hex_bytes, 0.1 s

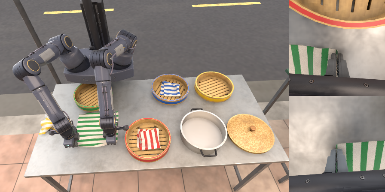R -432 1042 527, 0 100 3, -6 -3 100, 2. L -206 1042 541, 0 100 2, 6 3 -100, 2. Base. Camera 1796, -2 76 65, 100 2 0

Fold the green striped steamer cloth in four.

7FF8087D4800800800F367FE7F07DA800800800FFF800800800
